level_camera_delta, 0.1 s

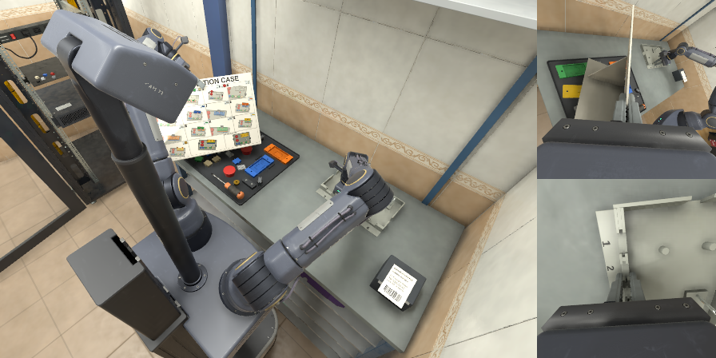R 322 883 652, 0 100 0, 72 0 69, 12. L -253 562 973, 73 66 -17, 27 -50 -82, 3. Base. Camera 902, 2 76 65, 100 -2 0

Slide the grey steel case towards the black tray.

R460498486500500500488 L498499499499500500497 B500500500
